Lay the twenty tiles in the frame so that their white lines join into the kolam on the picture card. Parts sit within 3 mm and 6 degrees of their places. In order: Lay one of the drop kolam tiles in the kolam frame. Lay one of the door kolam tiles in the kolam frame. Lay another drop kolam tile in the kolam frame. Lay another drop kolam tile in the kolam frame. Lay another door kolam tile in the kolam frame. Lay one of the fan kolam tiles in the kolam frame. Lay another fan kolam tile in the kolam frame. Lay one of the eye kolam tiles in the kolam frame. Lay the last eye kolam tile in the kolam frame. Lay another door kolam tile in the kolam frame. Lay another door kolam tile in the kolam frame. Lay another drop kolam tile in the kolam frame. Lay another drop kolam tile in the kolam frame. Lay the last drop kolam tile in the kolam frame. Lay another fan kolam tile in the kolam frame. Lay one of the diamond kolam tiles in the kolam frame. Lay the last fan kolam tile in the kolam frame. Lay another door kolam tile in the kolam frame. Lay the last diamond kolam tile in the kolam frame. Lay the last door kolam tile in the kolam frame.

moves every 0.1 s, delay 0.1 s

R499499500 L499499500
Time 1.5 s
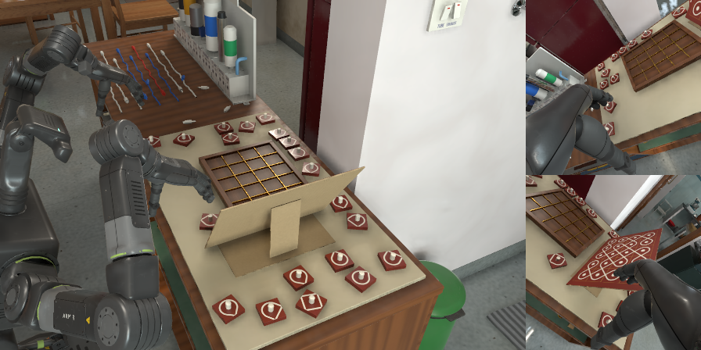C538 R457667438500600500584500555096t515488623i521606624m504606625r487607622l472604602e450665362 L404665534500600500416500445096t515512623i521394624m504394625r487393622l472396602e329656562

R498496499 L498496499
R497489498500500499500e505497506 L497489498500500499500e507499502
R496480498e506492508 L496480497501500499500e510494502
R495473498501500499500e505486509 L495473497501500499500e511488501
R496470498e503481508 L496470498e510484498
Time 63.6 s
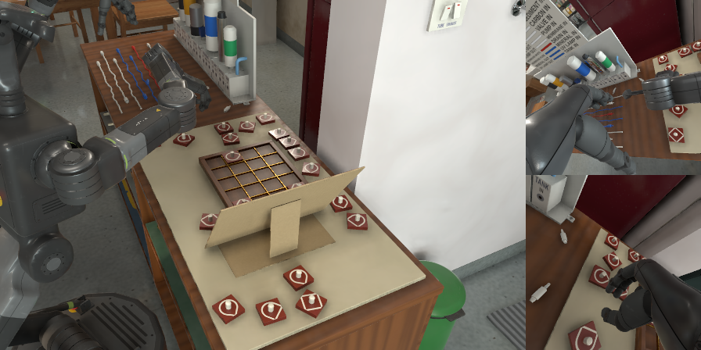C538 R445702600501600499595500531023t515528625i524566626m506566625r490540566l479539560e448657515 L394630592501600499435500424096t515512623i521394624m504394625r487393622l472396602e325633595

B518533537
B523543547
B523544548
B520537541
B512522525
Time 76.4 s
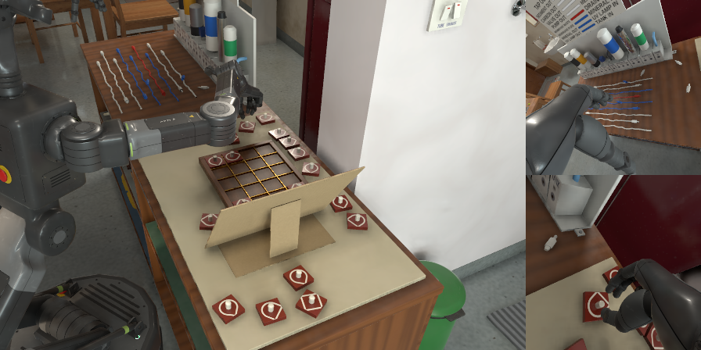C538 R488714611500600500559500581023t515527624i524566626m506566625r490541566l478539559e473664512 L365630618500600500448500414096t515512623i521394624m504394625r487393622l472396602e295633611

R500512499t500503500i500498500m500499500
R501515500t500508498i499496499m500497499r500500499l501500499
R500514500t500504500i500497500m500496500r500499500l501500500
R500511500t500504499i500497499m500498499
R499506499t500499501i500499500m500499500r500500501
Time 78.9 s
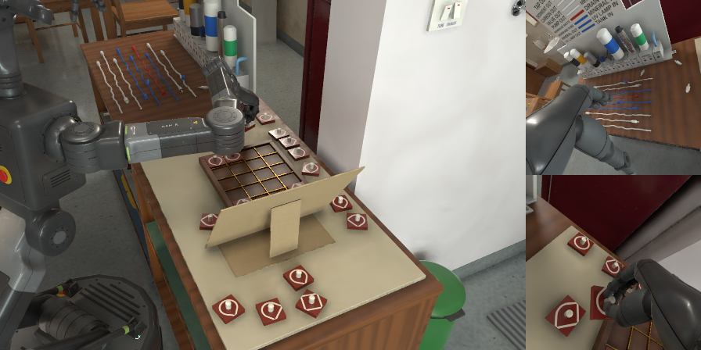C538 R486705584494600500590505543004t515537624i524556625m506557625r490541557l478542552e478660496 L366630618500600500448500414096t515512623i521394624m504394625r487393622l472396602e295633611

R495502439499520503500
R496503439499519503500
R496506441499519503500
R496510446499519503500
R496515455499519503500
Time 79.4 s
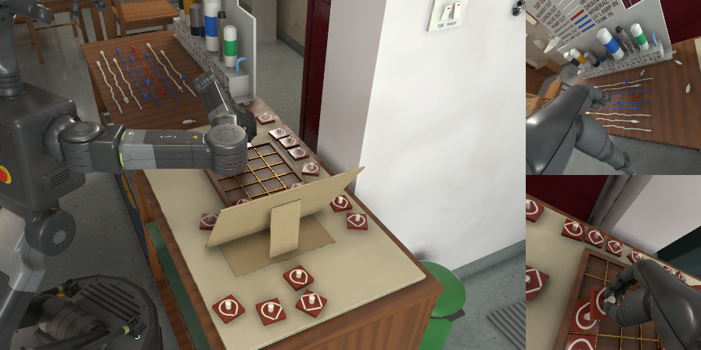C538 R485707556491600502599509512004t515537624i524556625m506557625r490542556l478542552e481660476 L366630618500600500448500414096t515512623i521394624m504394625r487393622l472396602e295633611

R497517471499515502500
R498516486500511501500
R498509496500506501500
hold
hold
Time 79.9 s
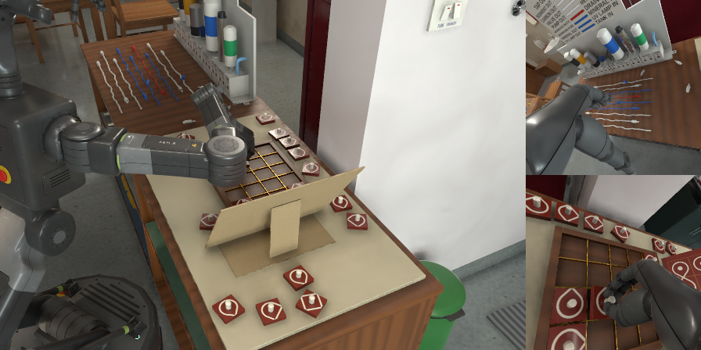C538 R484714546489599504599512493004t515537624i524556625m506557625r490542556l478542552e481662468 L366630618500600500448500414096t515512623i521394624m504394625r487393622l472396602e295633611

hold
R498500500499494497500
R497501501498490495500
R497504501498491495500
R498506500
R499507499e500499501
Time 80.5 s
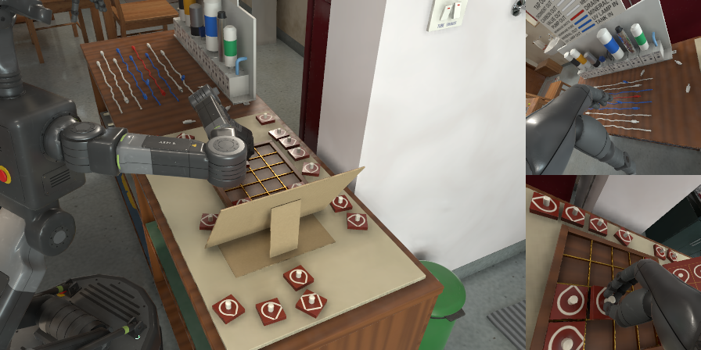C538 R483714546493600501600507501004t515537624i524556625m506557625r490542556l478542552e481662468 L366630618500600500448500414096t515512623i521394624m504394625r487393622l472396602e295633611

R500507499
R503504498t500514495r500501499l500500499
R505502497
R503502498499500497500
R499503500498500493500
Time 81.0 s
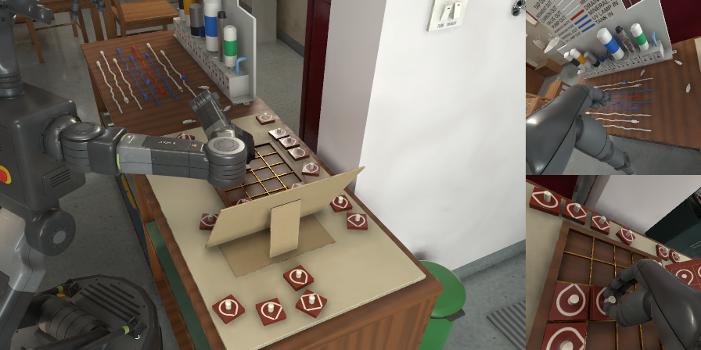C538 R485718546493600501600507502004t515537624i524556625m506557625r490542556l478542551e481662467 L366630618500600500448500414096t515512623i521394624m504394625r487393622l472396602e295633611

R496506500497500491500
R496506500497501491500
R497504500
R499501500499500497500
hold
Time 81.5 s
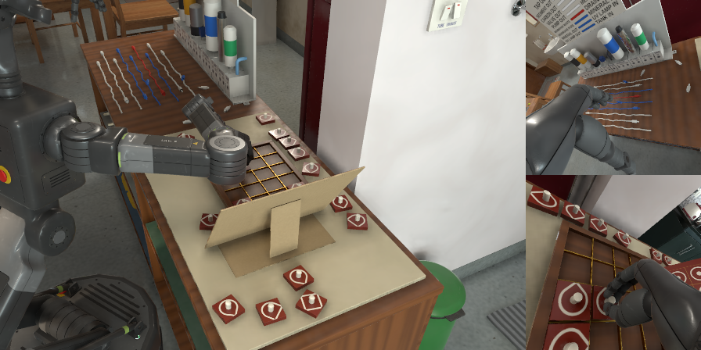C538 R484720546505600498600495501004t515537624i524555625m506557625r490543555l478542551e481664472 L365630618500600500448500414096t515512623i521394624m504394625r487393622l472396602e295633611

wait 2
R499500499t500507498i499497499m500496498
R498499500t501500500i500500501m500499500
Rt500499500i500501500m500501500
Rt500498500i500501500m500502500
Rt500498500i500502499m500502500
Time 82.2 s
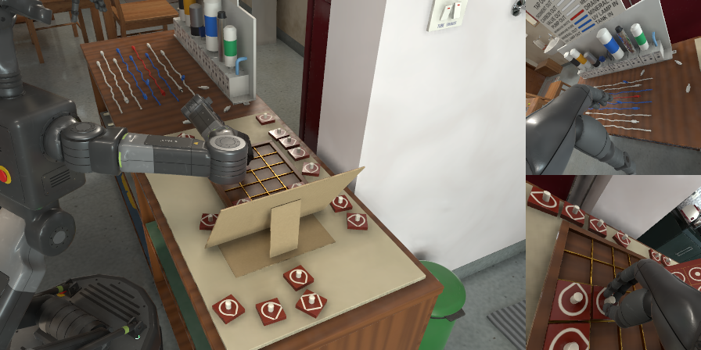C538 R484720546505600497600495502007t515535624i524557626m506558625r490543555l478542551e481664472 L366630618500600500448500414096t515512623i521394624m504394625r487393622l472396602e295633611

Rt500498500i500503500m500503500
Rt500494500i500508500m500507500r500499502l500499503
Rm500506500r500498506
Rr500499505l501498506
R500494500r500499507l501499504
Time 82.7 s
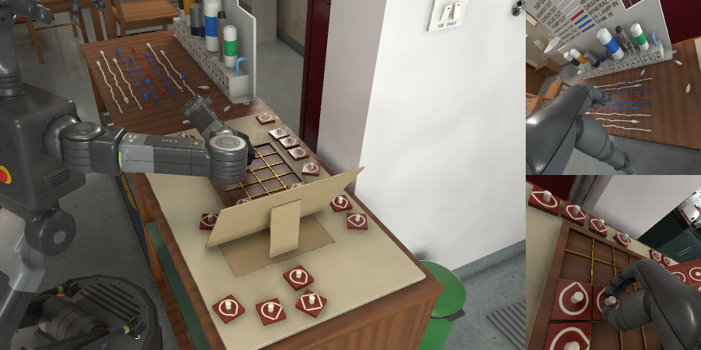C538 R484720546505600497600495502021t515529624i524565625m506565625r490541559l478541553e481664472 L366630618500600500448500414096t515512623i521394624m504394625r487393622l472396602e295633611

R500486500m501500500l500500503
R508479508500499501500r500500504l500500502
R519476519r500500502
R531479530501499501500l501500501e501491519
R538486537501499501500l501500501
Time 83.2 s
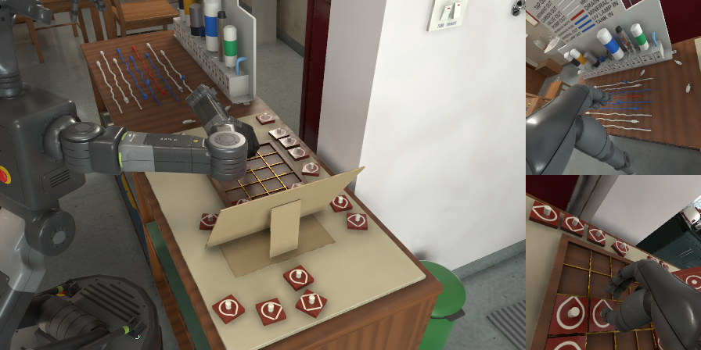C538 R488712551504600497600496503022t515528624i524565625m507566625r490540565l478540558e481662474 L365630618500600500448500414096t515512623i521394624m504394625r487393622l472396602e295633611

R541493539501498501500
R542496540501498501500
R542498540l500499501
R542500541501499501500e493499540
R541503540501498501500e491500542
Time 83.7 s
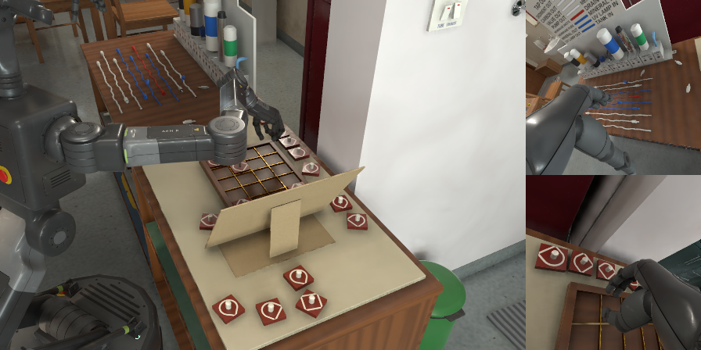C538 R510710572501600498600499505022t515528624i524565625m507566625r490540566l479539559e479661492 L366630618500600500448500414096t515512623i521394624m504394625r487393622l472396602e295633611

R540505539502498500500e488501543
R533508531
R523508522501499500500
R513506512
hold
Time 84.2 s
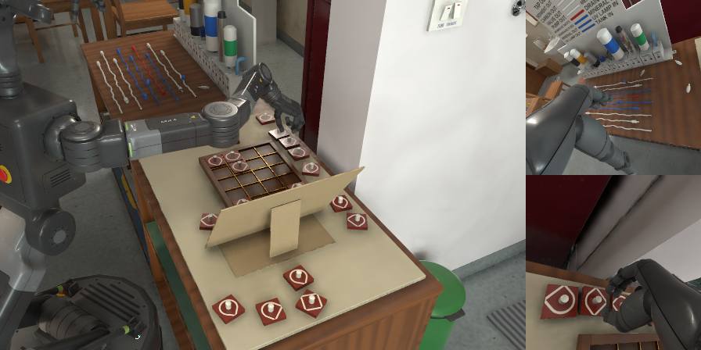C538 R524713586499600499600501507022t515528624i524565625m507566625r490540566l478539560e475662507 L366630618500600500448500414096t515512623i521394624m504394625r487393622l472396602e295633611

hold
R499499499501500499500
hold
hold
R500504499
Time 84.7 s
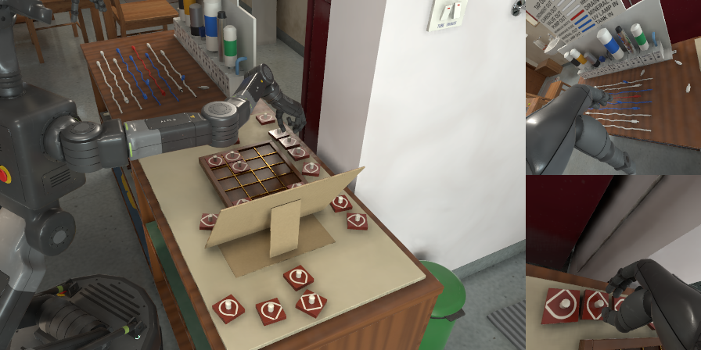C538 R524714586500600500600500508022t515528624i524565625m507566625r490540566l478539560e474662508 L365630618500600500448500414096t515512623i521394624m504394625r487393622l472396602e295633611

R500510500t500501500i500499500m500498500
R501515500t500503500i500498500
R500516500t500501500
R500513499
R499509499t500506499i499497499m499496499r500500499l501500499
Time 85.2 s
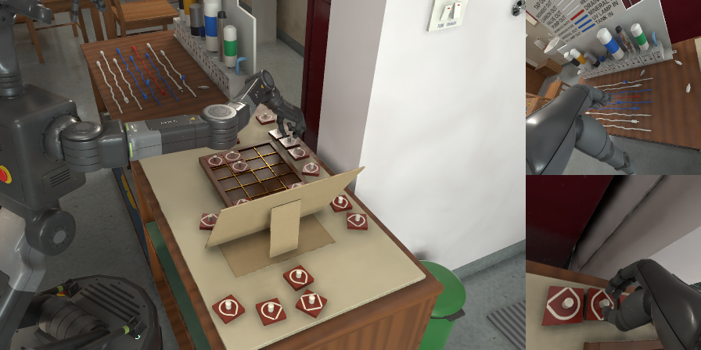C538 R525720587500600500600500508019t515530624i524564625m507564625r490540566l478539560e474665509 L366630618500600500448500414096t515512623i521394624m504394625r487393622l472396602e295633611

R499505499t500503500i500495500m500495500r500500501l501500500
R499503500t500503500
R499502500t500502501i500497501m500496501r500500501
R499502500i500495500m500495500
Rt500503500i500494500m500495500
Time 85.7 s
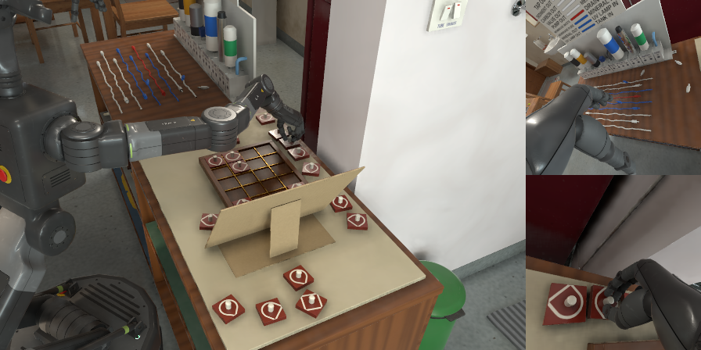C538 R525723587500600500600500508010t515534624i524559626m506558626r490540567l479539560e473667509 L366630618500600500448500414096t515512623i521394624m504394625r487393622l472396602e295633611

Rt500501500i500497500m500499500
Rt501508497i499497498m500498498r500500499l500500499
Rt501515495i498495497m499495497r500500497l500500498
Rt502518494i498492497m499492496l501500497
R499493499i498492497r500500497
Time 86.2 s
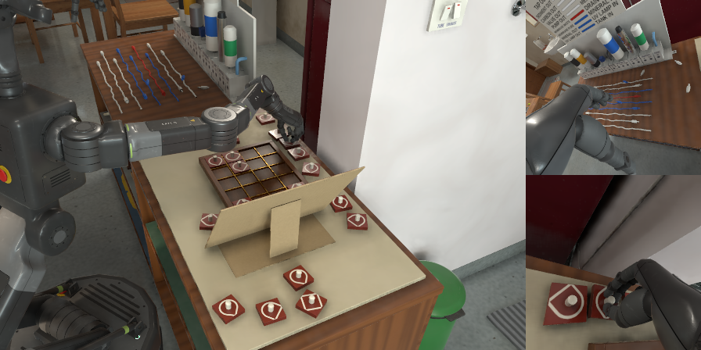C538 R525723587500600500600500508005t515536624i523557625m506556625r490540565l479539558e473667509 L366630618500600500448500414096t515512623i521394624m504394625r487393622l472396602e295633611

R499484499500500499500i498491497r500500497l501501497
R496470497499500498500i498490496r500500497
R490457494499500497500r500500497l500500498e506480491
R478457487499500496500t501515495r500500497l500500498e509479480
R463470477499500496500
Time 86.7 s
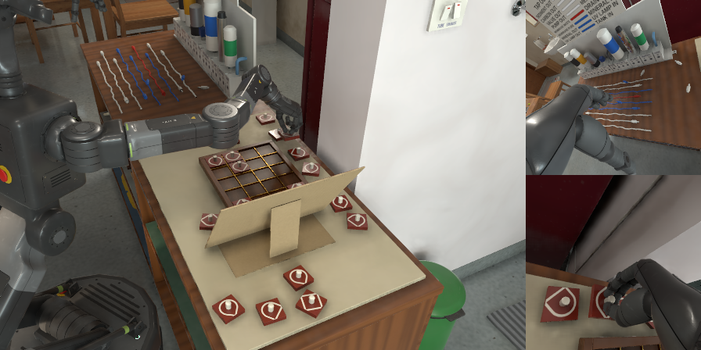C538 R523712585503600499600497508003t515537624i524557626m506555625r490540560l479539554e475663507 L366630618500600500448500414096t515512623i521394624m504394625r487393622l472396602e295633611

R451487469498500497500r500501497l500501498
R446496466498500498500
R446502467498500498500
R448507469499500498500r500501499l500501499e504502478
R457514474499500498500e502503486
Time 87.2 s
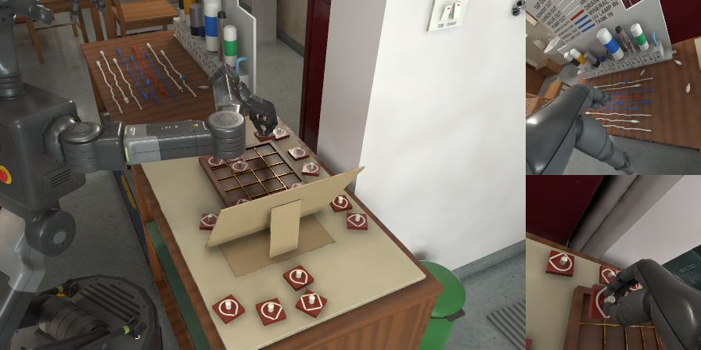C538 R501707571509600498599492508003t515537624i524557626m506555625r490541557l479540552e479660492 L365630618500600500448500414096t515512623i521394624m504394625r487393622l472396602e295633611

R472519483499500498500
R486518491498500499500m500494497r499501499l500501499
hold
R498502500
R499499500
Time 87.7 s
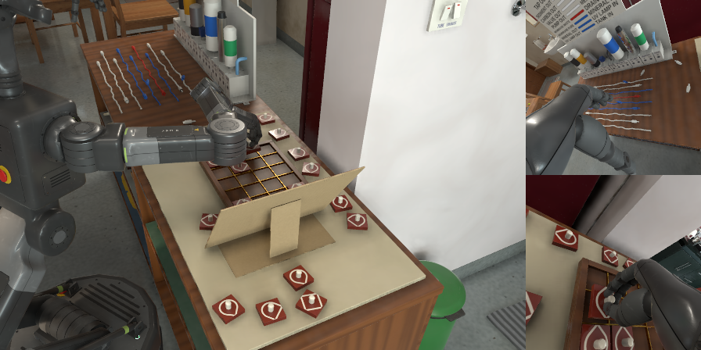C538 R491714565511599496599489508004t515537624i524557626m506555625r490542556l478542551e480662488 L366630618500600500448500414096t515512623i521394624m504394625r487393622l472396602e295633611

hold
R499499499
R499504499501499499500
R498508499502498498500
R498510499
R498507499
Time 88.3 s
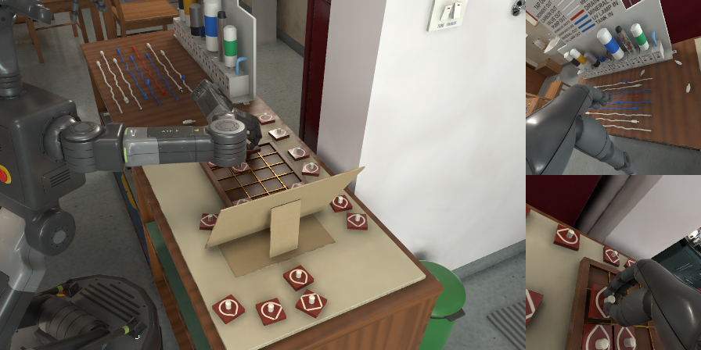C538 R491715565512599497599488509004t515537624i524557626m506555625r490542556l478542551e480663487 L366630618500600500448500414096t515512623i521394624m504394625r487393622l472396602e295633611

R496504501
R494502502
R495502502502500503500
R498503500503500506500
R501505499503500508500
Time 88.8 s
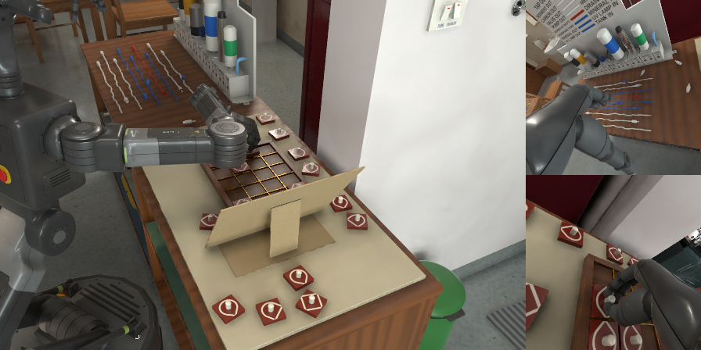C538 R490718565512599498599488509003t515538624i524557626m506555625r490542556l478542551e480664488 L366630618500600500448500414096t515512623i521394624m504394625r487393622l472396602e295633611

R502506499503500508500t500513495i498489496m500493497r500501500
R501504499502500506500
hold
hold
hold
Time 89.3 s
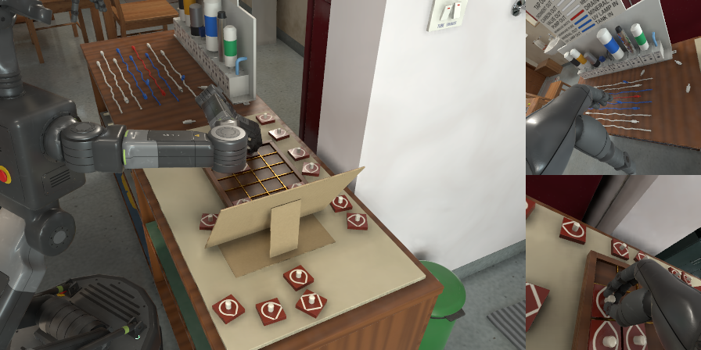C538 R490720565502600502600498509003t515538624i524557626m506555625r490543556l478542551e480665484 L366630618500600500448500414096t515512623i521394624m504394625r487393622l472396602e295633611

R499499500t500507498i499495498m500497499
Rt500501500i500501500m500500501
R500499500t500499500m500501500
Rt500499500i500502500m500502500
Rt500498500i500502500m500502500
Rt500497500i500503500m500503500
Rt500492500i500507500m500509500r500499502l500498503
R499498499t501490500i499506500r500498506
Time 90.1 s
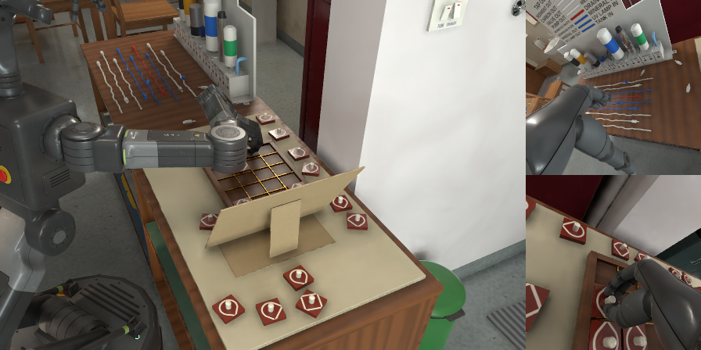C538 R491720565502600502600498509011t514534624i524561626m506559625r490543556l478542551e480665484 L366630618500600500448500414096t515512623i521394624m504394625r487393622l472396602e295633611

Rt501490500m500505500r500499505l501498506
R500494499r500499503l501500504
R502486499t500501500r500500502l501500502
R508478500r500500502l500500502
R526476503r500500502
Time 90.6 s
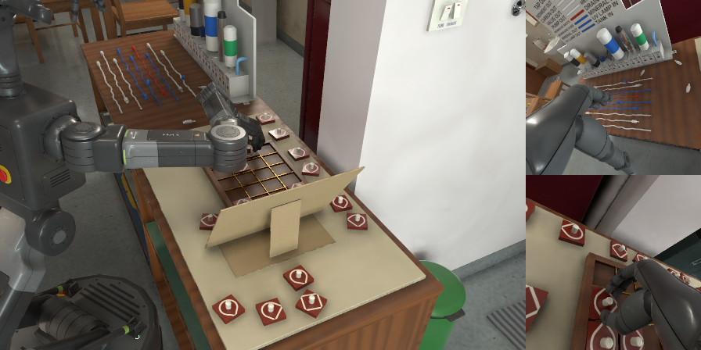C538 R491717565502600502600498509026t515525624i524566626m506566625r490541562l479540556e480664484 L366630618500600500448500414096t515512623i521394624m504394625r487393622l472396602e295633611

R544480505499501501500t500502500r500500502l500500502e500490504
R557488506r500500502e500492506
R560494507r500500502e499495510
R560500507499500500500l501499501
R557502507r500499501
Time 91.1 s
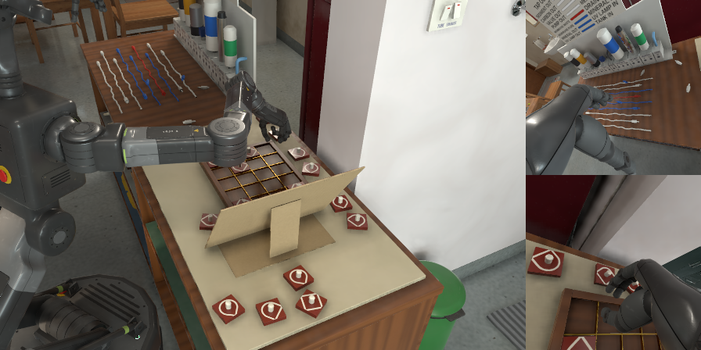C538 R514711568500600501600500508023t515528624i523566626m506566625r490541565l478540559e480661485 L366630618500600500448500414096t515512623i521394624m504394625r487393622l472396602e295633611

R547507505
R534508504
R517506502
R505501500500501499500
hold
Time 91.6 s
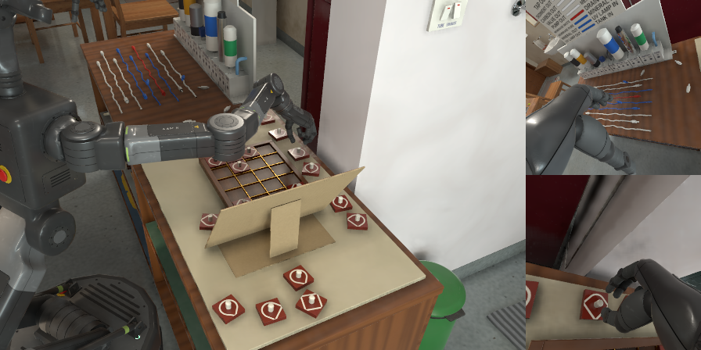C538 R532714570500600500600500508023t515528624i523566626m506566625r490540566l479539560e479662493 L366630618500600500448500414096t515512623i521394624m504394625r487393622l472396602e295633611

R498498500
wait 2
R499499500
R498499501
hold
R499499500
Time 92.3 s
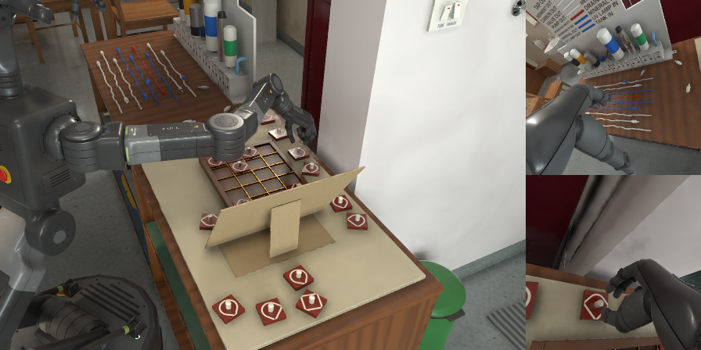C538 R532714570500600500600500507023t515528624i523566626m506566625r490540566l479539560e479662493 L366630618500600500448500414096t515512623i521394624m504394625r487393622l472396602e295633611

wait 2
R499499499
R499503499
R500509500t500502500i500498500m501498500
R500514500i500497499m500498499
R500514500t500507499i500495499m500496499r500501498l500501498
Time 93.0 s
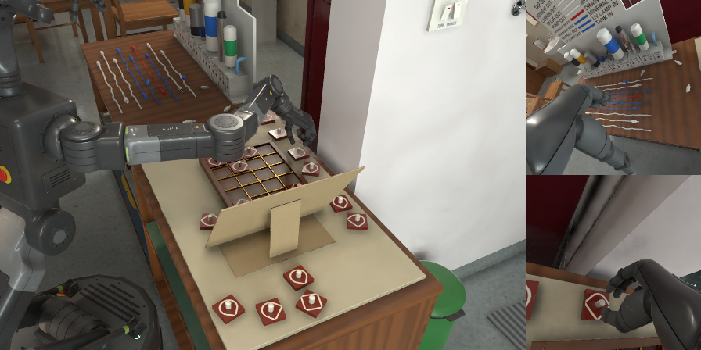C538 R532716570500600500600500507022t515528624i523566626m506565625r490540566l479539560e479663494 L366630618500600500448500414096t515512623i521394624m504394625r487393622l472396602e295633611

R500512499t499503500i500497500m500497500r500501500l500501500
R499508500t500502500i500499500m500499500
R499505500t500499501m500500501r500500501l500499501
R499503500t500503500i500496500m500496500
R499502499
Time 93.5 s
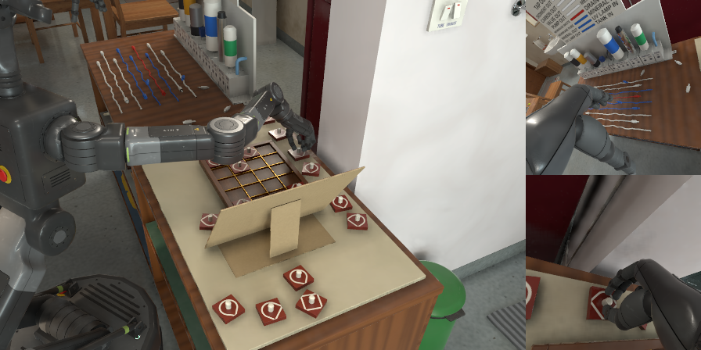C538 R532722571500600500600500507015t515532624i524562625m506562625r490541566l479539559e478666494 L366630618500600500448500414096t515512623i521394624m504394625r487393622l472396602e295633611

R499501499t500504500i500496500m500495500
R499500499t500504500i500495500m500495500
Rt500499500i500501500m500495500
Rt500503499i500499499m500499499
Rt501510497i499496498m500497498r500500498l500501498
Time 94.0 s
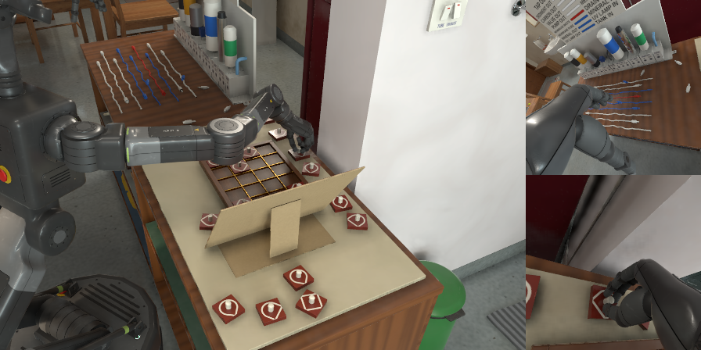C538 R532723571500600500600500507007t515534625i524558626m506556626r490541566l479539560e478666494 L366630618500600500448500414096t515512623i521394624m504394625r487393622l472396602e295633611

Rt501514496i499494498m500497497r500500497l501500497
Rt501512496l501501497
Ri499493498m500495498r500500497l501501497
Rt501510497r500500497
Ri498493498l500500498
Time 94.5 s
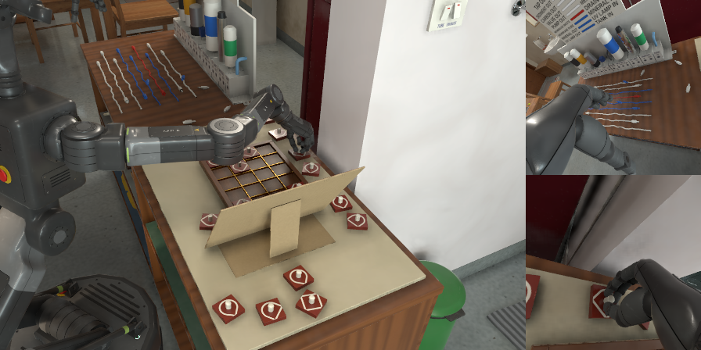C538 R532723571500600500600500507005t515537624i524558625m506556625r490541563l479540556e478666494 L366630618500600500448500414096t515512623i521394624m504394625r487393622l472396602e295633611

Rr500500497l500500498
hold
Rm499496498r500501497l500501498
R499498499
R499493499
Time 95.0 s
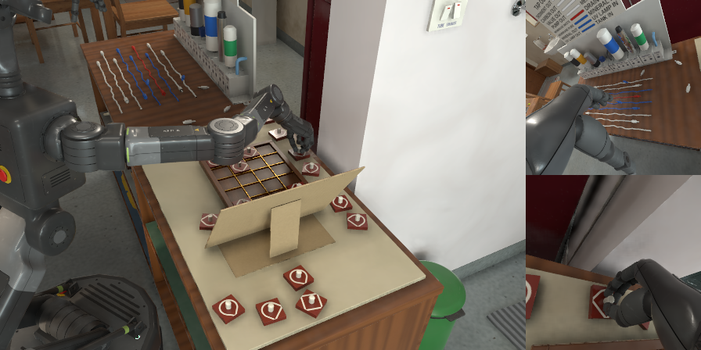C538 R532723571500600500600500507005t515536624i524558625m506556625r490541559l479540553e478666494 L366630618500600500448500414096t515512623i521394624m504394625r487393622l472396602e295633611

R499484499500500499500r500501498l500501499
R495470498500501498500e503486498
R488458495499501497500e503481491
R476458488498501497500e504482483
R460471481498501496500t501512496i499492497m500495498r499501500e504489473
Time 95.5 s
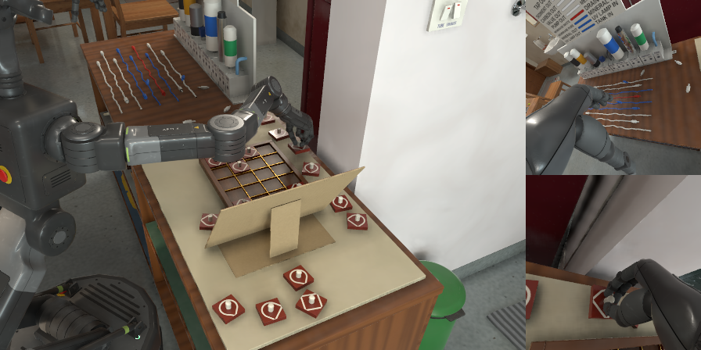C538 R531714570502600499600498506005t515537624i524558625m506556625r490542556l478542551e479662492 L366630618500600500448500414096t515512623i521394624m504394625r487393622l472396602e295633611

R449487474498501497500t501514495i498491497e504496469
R444497472498501497500t501515494m500494497e503499470
R445502472498502497500
R446507473498502497500
R455512477498502498500i498490496
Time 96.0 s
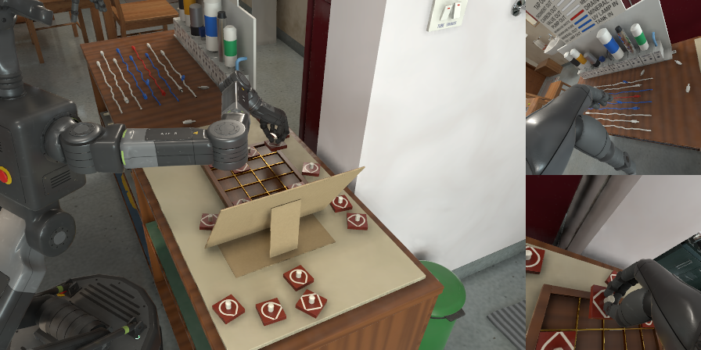C538 R509707558509600497599491505004t515538624i524558626m506555625r490543556l478542551e481659479 L366630618500600500448500414096t515512623i521394624m504394625r487393622l472396602e295633611

R471518485498501498500
R485518493
R494511498t501509497i499493497m500497499l500500499
hold
hold
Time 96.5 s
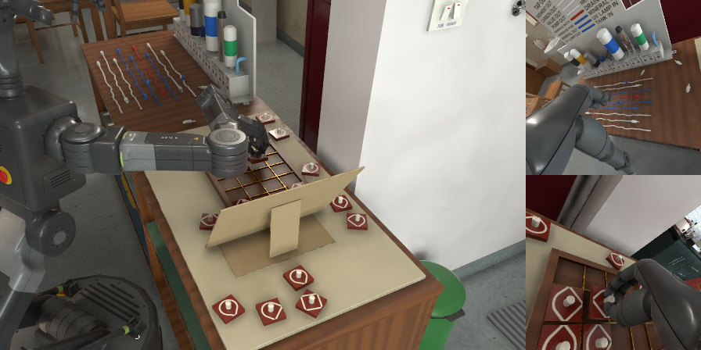C538 R497713552512599495599488503004t515537624i524557625m506555625r490543556l478542551e481662476 L366630618500600500448500414096t515512623i521394624m504394625r487393622l472396602e295633611

hold
R500503500500500497500
R500508500499499495500
R499511500499499495500
R498508500
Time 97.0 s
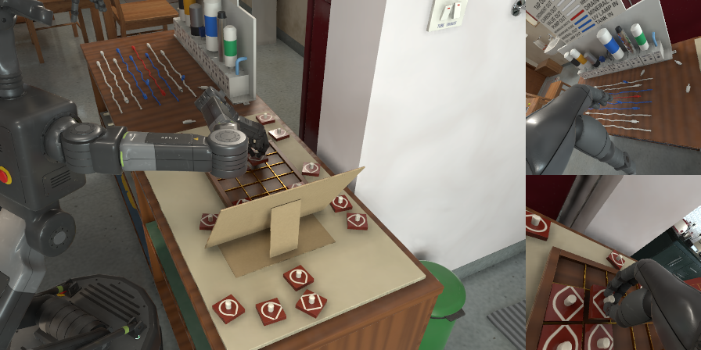C538 R497715552515599494599485504004t515537624i524557625m506555625r490543556l478542551e481663476 L366630618500600500448500414096t515512623i521394624m504394625r487393622l472396602e295633611

R495504501
R493502501t501511497i498492498m500496498
R495502501501500503500
R499503500502500507500i498492497
R502505499503500509500t501511496i498490496m500494497e500497491
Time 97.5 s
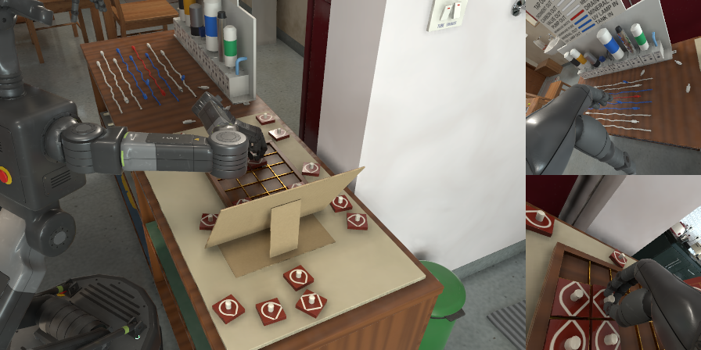C538 R495718552517598494599484504004t515538624i524558626m506556625r490543556l478542551e481664477 L366630618500600500448500414096t515512623i521394624m504394625r487393622l472396602e295633611

R502505498503500509500t502512495i497489495m500492496
hold
R499501499501500503500t502513495m500493497
R499500500i498490496
hold
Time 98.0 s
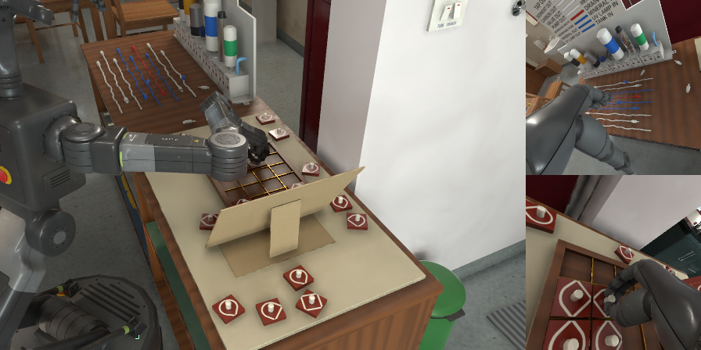C538 R496720552506600498600494503004t515538623i523558625m506556625r490543556l478542551e481663474 L366630618500600500448500414096t515512623i521394624m504394625r487393622l472396602e295633611

hold
R499499499t501507498i499495498m500497499
R500499499t500501500i499500500m499500500
Rt500499500i500501500m500501500
Rt500499500i500502500m500502500
Rt500498500i500502500m501503500
Rt500498500i500502500m500503500
Rt500493500i500505500m500508500r500498503l501499503
